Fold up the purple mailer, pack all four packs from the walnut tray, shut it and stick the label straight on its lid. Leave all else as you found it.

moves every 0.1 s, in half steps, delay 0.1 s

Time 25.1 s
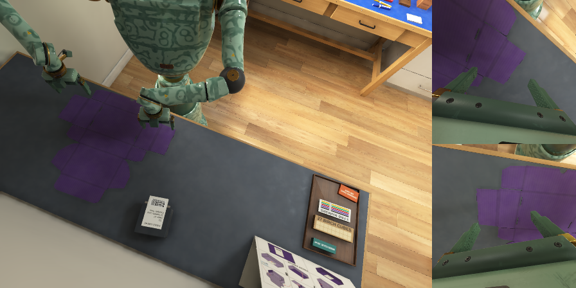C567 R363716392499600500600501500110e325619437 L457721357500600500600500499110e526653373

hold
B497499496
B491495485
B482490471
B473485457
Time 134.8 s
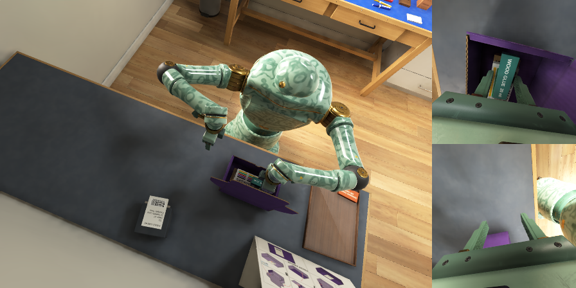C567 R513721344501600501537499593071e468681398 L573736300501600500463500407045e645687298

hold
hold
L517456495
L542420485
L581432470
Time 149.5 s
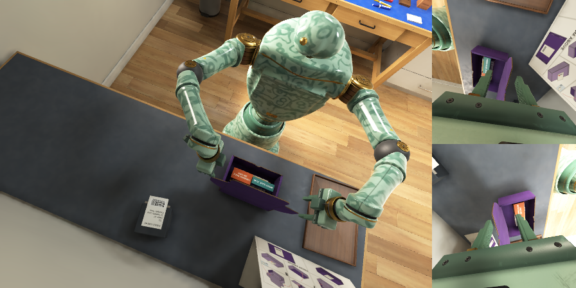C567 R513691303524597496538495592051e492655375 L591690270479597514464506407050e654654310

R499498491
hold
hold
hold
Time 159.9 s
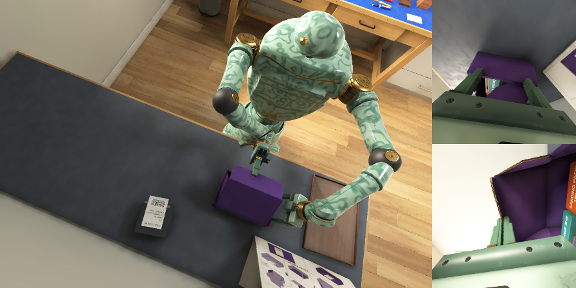C567 R551701300464471411488596474002e520666356 L582730275459590516462499408089e662667308

R491520488501500498504e492522504
R496524492522500491500e496484501
R499528496537500486509e490472503
R501532498547498481500e483464507
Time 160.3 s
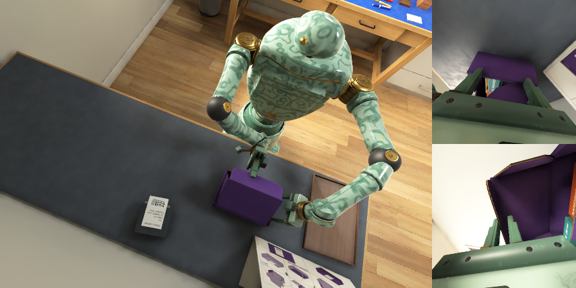C567 R550704298465466413486594468018e517675357 L582730275459590516462499408089e661667308

R504532501552498479505e482450508
R506534506559498479500
R509534512561498478500
R510532514561498478500
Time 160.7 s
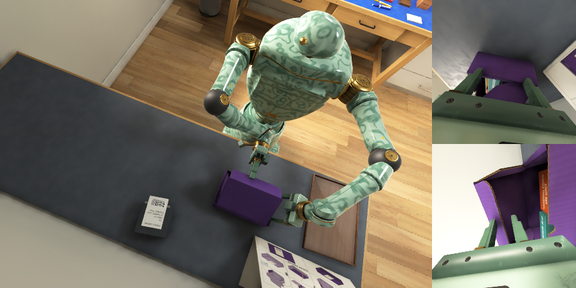C567 R550710299462503408501600503032e514666358 L582730275459590516462499408089e662667308

R510532514559498477504
R510534512554498479500e479462518
R509536512549496482506
R509536510542496485500
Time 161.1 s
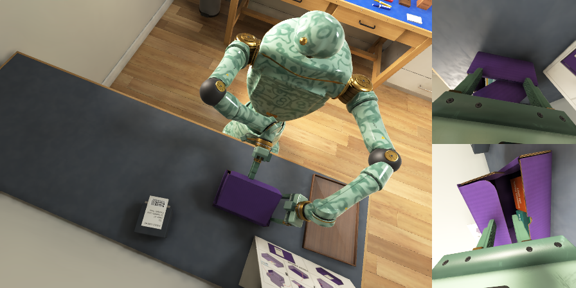C567 R551716302465541416516591537036e510656362 L582730275459590516462499408089e662667308

R509538510533498486504
R509538512526500488500
R509538512522500493504
R508540513514498497500
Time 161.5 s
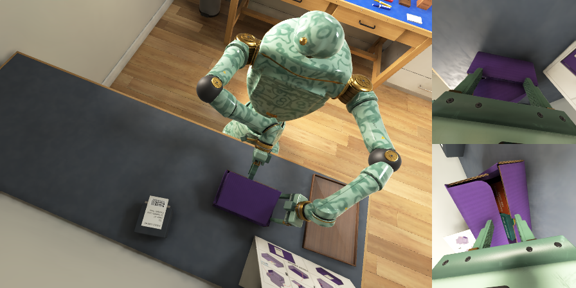C567 R553724305472566430526575561047e507656363 L582730275459590516462499408089e662667308

R508538513
R505526508
hold
hold
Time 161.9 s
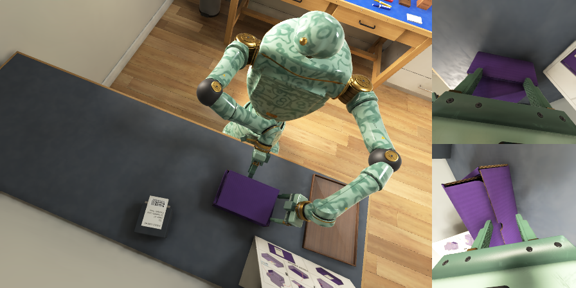C567 R554731309473570434526571565050e508660362 L582730275459590516462499408089e662667308

hold
L505496498500498494489
L507470498500496494462
L502442505499494497500
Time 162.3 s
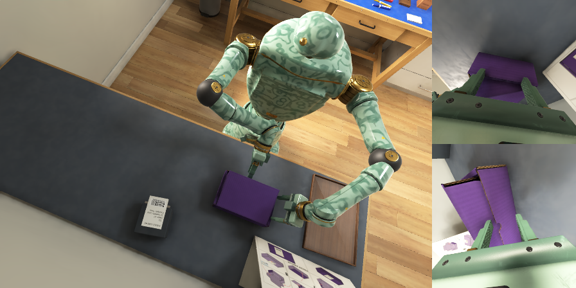C567 R554731309473570434526571565050e508660362 L583730275460590516462500407079e662667308

L496424516498494499460
L485418531500498500460e503446510
L472422543501500498479e492446510
L452454557e480462508
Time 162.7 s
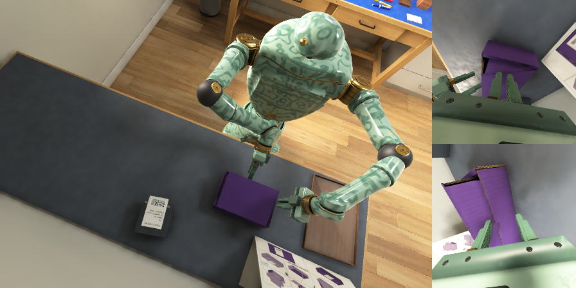C567 R554731308473571434526571565051e508660362 L581713278460591514465500406000e663658310

L438494565e470488502
L442530555e467504499
R501502504 L457548537e472516496
R508498524 L478548520e484518496
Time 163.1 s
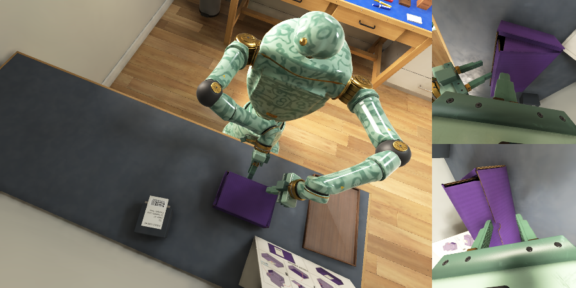C567 R554731308473571434526571566051e508660362 L569714290461591514465500406000e658654310

R506492547500500500489 L495542509
R466472560496498501500 L498538506
R414454560490498503488 L495540507
R385446558488496504500 L494534506
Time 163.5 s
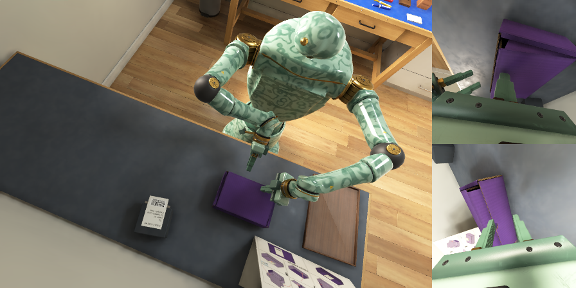C567 R550728318474569432525572564031e505657365 L568722292461591515465500406000e655658310

R381448546487494506500e389480613 L496528505
R378466507485494505500e397504620 L499524504
R373486463485492505500e413524617 L499522504
R371496440485492505500e426548611 L499514502
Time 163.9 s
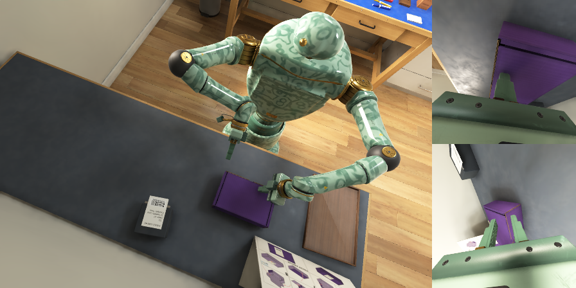C567 R526719323475562425521579558030e482653387 L567728293461591514465500406000e655661309

R369500440485490505500 L502502501
R369500440483490505500 L511472493
R369498440483490505500 L522442480
R370498442486492503500 L539436452e524478504
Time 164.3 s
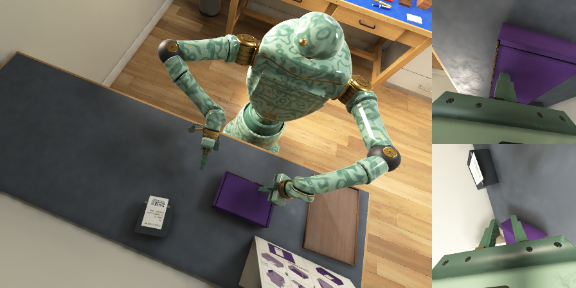C567 R498720311479553418514584552030e471662407 L568725292461591514465500406000e656661309

R370500442486490503500 L550452427e520490503
R371502438486490503500 L557464412
R380502444486492503500 L554468415e507516498
R423500466490496503500 L534478446
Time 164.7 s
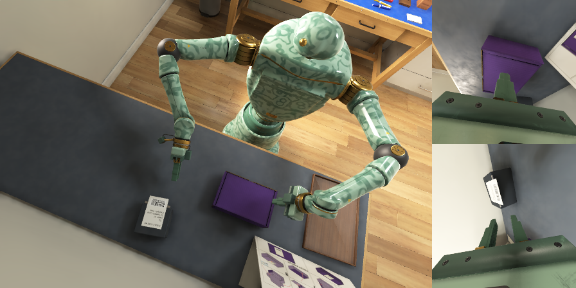C567 R471721300483545412509589544030e469666413 L578715277461591515465500406000e660659309

R470498489
L502498501
hold
R500500500
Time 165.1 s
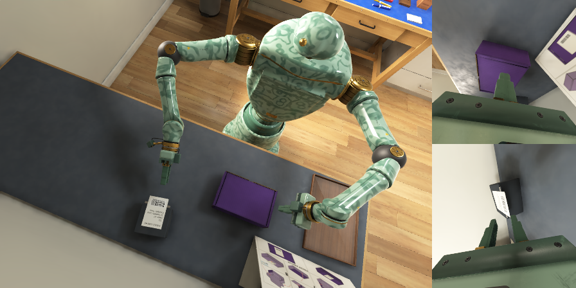C567 R465721297484542411507591542030e469668412 L581714272461591515465500406000e660660309

hold
R496508492491500501500e500524500
R488524481475502504500e501576498
R478540473463504503497e507618498
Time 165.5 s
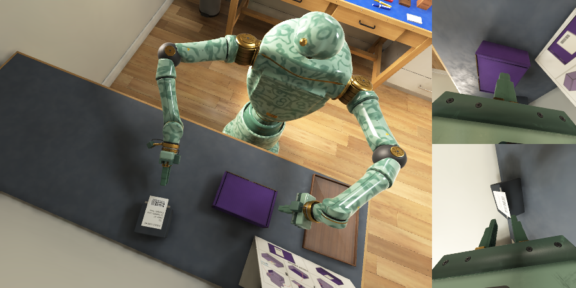C567 R464721296484540410507591540030e469670411 L581714272461591515465500406000e660660309

R474540465460504505500
R477532458462504505500
R480524455473504505500
R485516454487504502495
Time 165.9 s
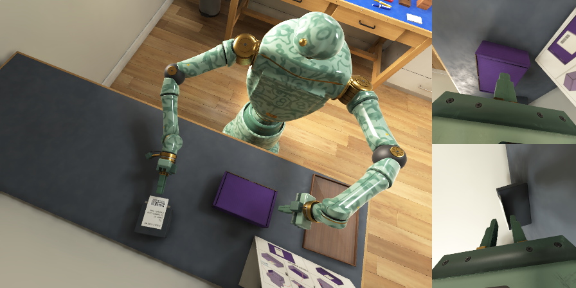C567 R460729287481513403502599512027e472694409 L581714272461591514465500406000e660660309

R490504462e523518459
R496498477498500499478
R499496491
hold
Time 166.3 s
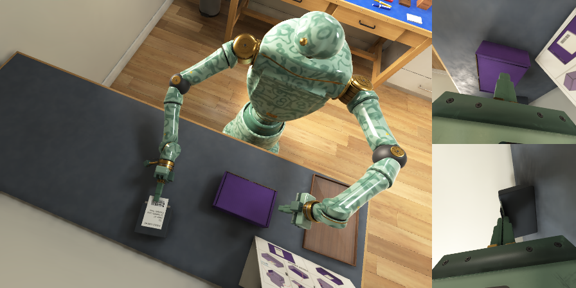C567 R458729281481508402501600508000e478701402 L581713272461591514465500406000e660660309

R500506500
R500500500
R504486508
R506468519
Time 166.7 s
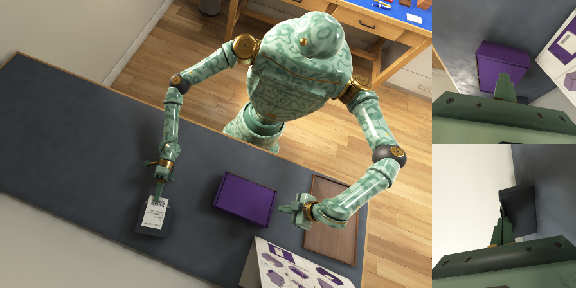C567 R458729281481508402501600508000e478701402 L581714272461591515465500406000e660660309

R509446535504500499500
R513432547507498498500
R539440544507500498500
R579462533504502499500
